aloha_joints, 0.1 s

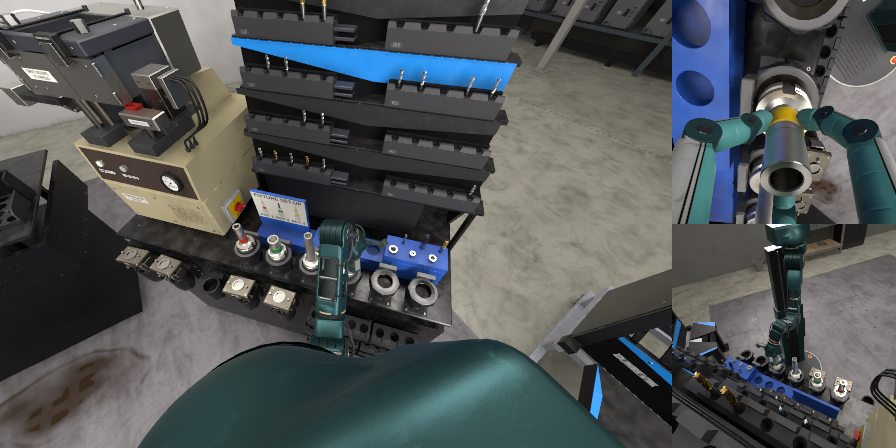R joints 40 15 114 -19 -93 -156, 371 -288 163, 0 0 -100, -32 95 0, 25, tips 0 -20 152, 19 11 153, -18 10 152. Torso joints 845. Base. Head -35 52. Camera 93 -44 835, 50 -35 -79, -57 -82 0
[0.692, 0.256, 1.983, -0.340, -1.618, -2.719, 0.17, 0.000, -0.020, 0.152, 0.019, 0.011, 0.153, -0.018, 0.010, 0.152, 0.845, 0.000, 0.000, 0.000, -0.612, 0.910]

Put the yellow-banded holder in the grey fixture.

[0.693, 0.242, 1.975, -0.339, -1.595, -2.711, 0.07, 0.001, 0.006, 0.138, -0.013, -0.011, 0.129, 0.011, -0.006, 0.131, 0.845, 0.000, 0.000, 0.000, -0.609, 0.910]
